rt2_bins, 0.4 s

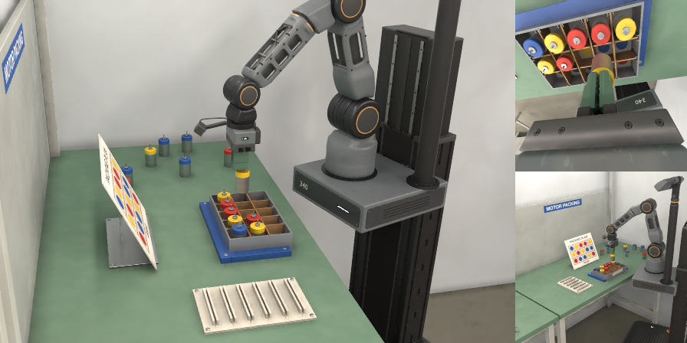R 412 -21 168, 0 -1 -100, -32 -95 1, 2. Base. Camera 1177 1202 770, -51 -76 -40, -84 54 3

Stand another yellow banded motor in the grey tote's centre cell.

0 131 156 103 128 128 128 254 128 128 128
